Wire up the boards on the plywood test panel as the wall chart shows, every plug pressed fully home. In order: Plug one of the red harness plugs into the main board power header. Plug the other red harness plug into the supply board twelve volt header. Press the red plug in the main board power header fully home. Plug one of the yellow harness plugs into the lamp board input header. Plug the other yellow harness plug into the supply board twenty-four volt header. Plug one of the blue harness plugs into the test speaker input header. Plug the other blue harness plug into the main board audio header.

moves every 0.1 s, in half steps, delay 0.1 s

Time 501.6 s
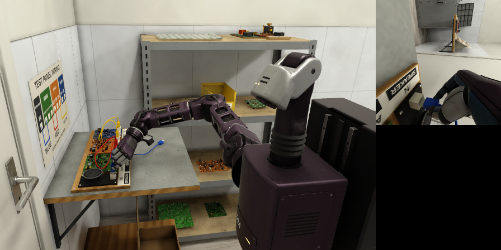C522 R440626466429567479524495403005t514526604i513548606m505538554r491536548l482534544e527580493

Rt507542473i512457464
R498504496t507540475
hold
hold
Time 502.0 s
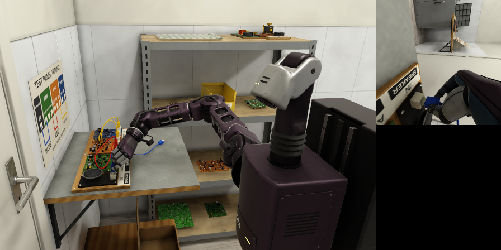C522 R440626467429567478524494403003t514528604i513551605m505538553r492536547l482535543e526581493

R498506496496500500500
R497510499491500499500
R498512501488500498500
R498514501488500496500
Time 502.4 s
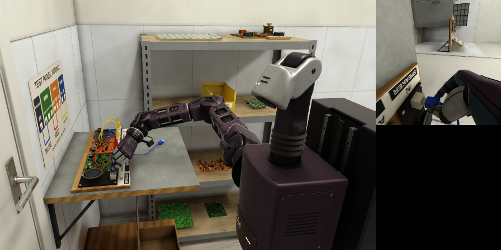C522 R439626467429566476524490403003t513529603i513551605m505538553r492536547l482535543e526581493

R496514500488500496500
R496516500490498496500t508537476i513453463
R496518500490498496500
R496520500490500496500t510535478i514451462
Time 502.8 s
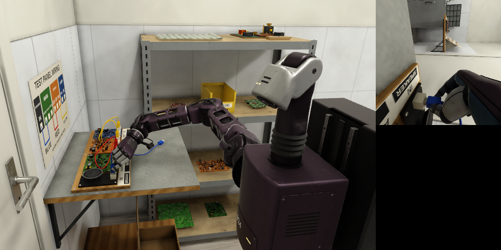C522 R439627468430565470524482405002t511531603i513554606m505537553r492536547l482535543e525584493

R496520500490500496500
R496520500490500497500
R496520500t511532480i514449461
hold
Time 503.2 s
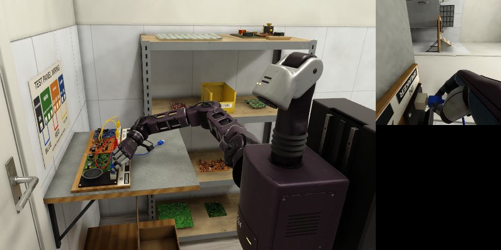C522 R439629468431563465524474406000t510534602i512556606m505537553r492536547l482535543e523587493

hold
Rt512530481
hold
R498510496
R499506498500500500500
R499504498t506517493i506468487
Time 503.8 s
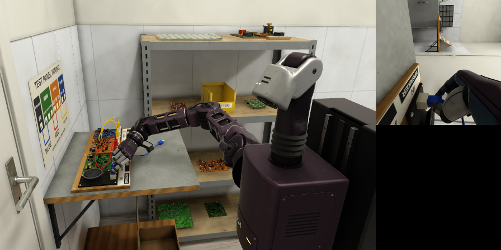C522 R439629468431563465524474406000t511534602i512556606m505537553r492536547l482535543e523587493

R499502498t499500500i500499500
R499502498t500498500i500502500
Rt500497499i500505499
Rt501489501i500508499m500500502r500500501l500500501
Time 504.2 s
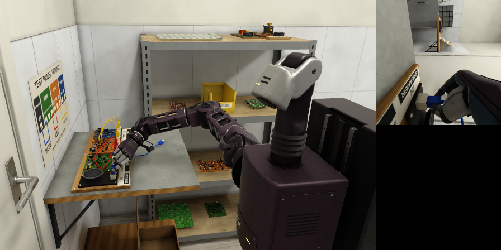C522 R439629468431563465524474406004t510532602i512558606m505537553r492536547l482535543e523587493

Rt502486502m500500505r500499504l500500503
Rt501489502i500502500m500498506r500499503l500498504
Rt501495501i500497500m500499506r500498505l500499502
Rm500500505r500500503l501498503
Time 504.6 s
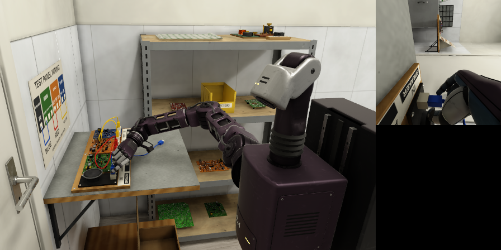C522 R439629468431563465524474406019t512520604i512565606m505537557r492535550l482535545e523587493

R504498498t501498501i501499500r500501503l501499503
R517490499i500501500r500500502
R533480506500502500500t500498500i500501500
R546476518501512497500t500499500l500500501
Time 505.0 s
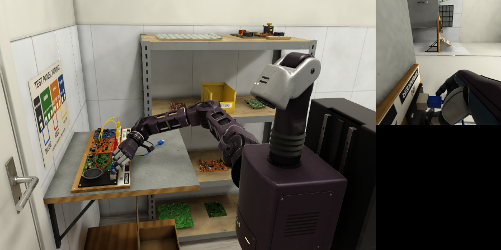C522 R440628469431563465524474406020t513517605i513562606m505537562r492535554l482533549e524585493

R552478531501524497500r500499501
R545486546500540496500
R535496559501552493500
R528504562501560493500
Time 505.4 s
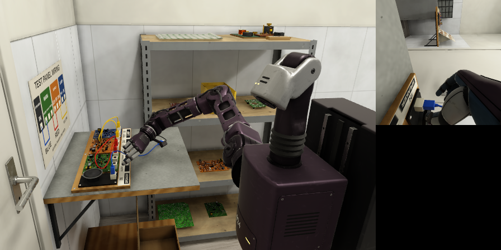C522 R449624475427564477508474404021t512516605i513563606m505537562r492534555l482533550e534571493

R522504558501560493500
R518502553501560493500
R517500551503560492500
R515500548503560492500
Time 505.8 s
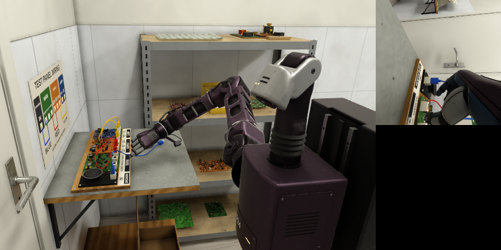C522 R454625489428568508466475409022t512516605i513563606m505537562r492533555l482533550e545563491

R515500548501560493500
R513498547501560493500
R513498547501560493500
R512498549503560492500
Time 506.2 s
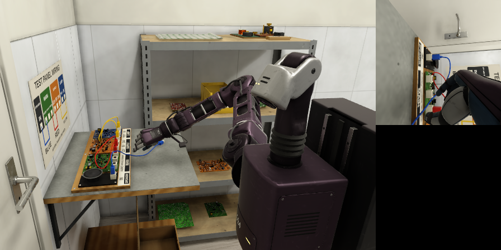C522 R457625500441572537431479431022t512516605i513563606m505537562r492533555l482533550e554563490

R511500547503560492500e521552509
R510500550503560492500e508550510
R508498551503560492500
R509500555503562492500
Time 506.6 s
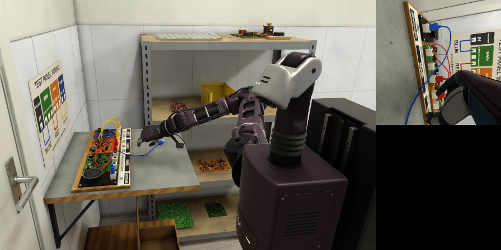C522 R461625511465574558408484465021t512516605i513563606m505537562r492533555l482533550e560573491

R510500556503562492500
R511504563503562492500
R511510565503560492500
R512516560504552494500
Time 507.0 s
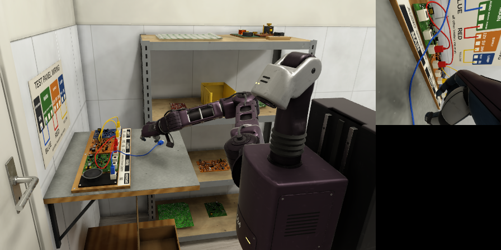C522 R465626523497574567401490507021t512516605i513563606m505537562r492533555l482533550e554578493

R510520552503544497500
R509520542503532497500
R505516533503520497500
R503510518
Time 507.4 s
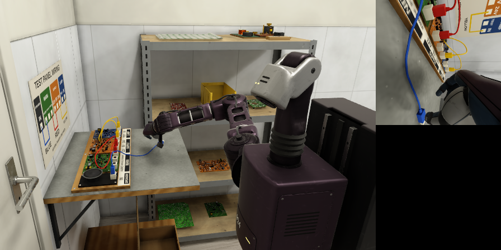C522 R468630534521573565408493538021t512516605i513563606m505537562r492533555l482533550e545580495

hold
hold
hold
R502504504
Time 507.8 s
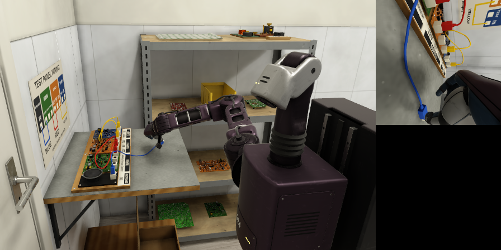C522 R468631537524573564409493541021t512516605i513563606m505537562r492533555l482533550e544581495

R503508512
R506512521
R510516524
R510522524500502500500
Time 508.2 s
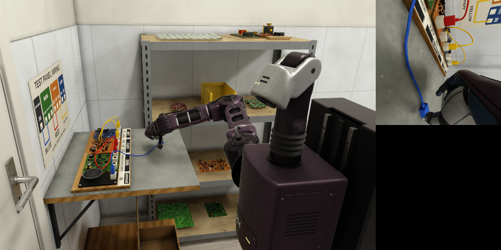C522 R469634540524573564409493541021t512516605i513563606m505537562r492533555l482533550e544581495

R508528519
R503524512
R502518506
hold
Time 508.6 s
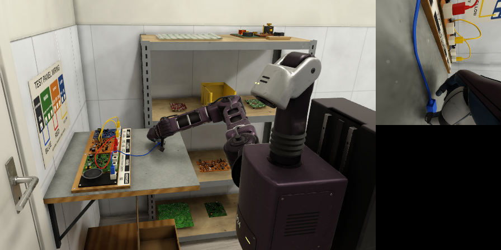C522 R471639544524573564409494542021t512516605i513563606m505537562r492533555l482533550e543581495

R502504499
hold
Rt501505500i500494500
Rt501505500
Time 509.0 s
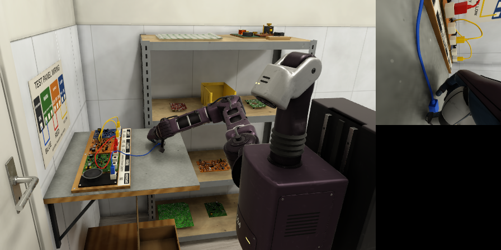C522 R471639544524573564409494542021t511517605i513563606m505537562r492533555l482533550e542581495

R500502500i500494500
Rt501506500i500493500
Rt502506500i500494500
Rt502506500i500493500
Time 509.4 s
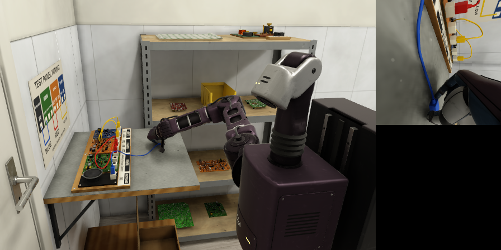C522 R471640544524573564409494542013t510520605i513555606m505537562r492533555l482533550e542581495

Rt502506500i501493500
Rt502507500i501493500
Rt502507499
Rt503507498i501494498
